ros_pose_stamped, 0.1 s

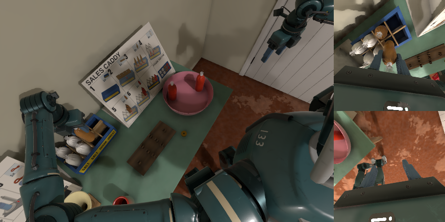R 367 -333 231, 1 0 -100, 0 -100 0, 70. L 483 486 185, 1 -1 -100, -30 -95 1, 37. Base. Camera 121 276 762, 41 -18 -89, -49 -87 -5
right_pose: {position: {x: 0.3665, y: -0.3331, z: 0.2310}, orientation: {x: -1.000, y: -0.001, z: -0.004, w: 0.001}}
right_gripper: {position: 0.0700}
left_pose: {position: {x: 0.4832, y: 0.4855, z: 0.1853}, orientation: {x: 0.988, y: -0.151, z: 0.004, w: 0.003}}
left_gripper: {position: 0.0368}
base: {forward: 0.0000, left: 0.0000, turn_left: 0.000}

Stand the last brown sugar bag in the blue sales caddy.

right_pose: {position: {x: 0.3667, y: -0.3332, z: 0.2308}, orientation: {x: -1.000, y: -0.001, z: -0.004, w: 0.001}}
left_pose: {position: {x: 0.4832, y: 0.4851, z: 0.1857}, orientation: {x: 0.989, y: -0.151, z: 0.004, w: 0.003}}
left_gripper: {position: 0.0312}
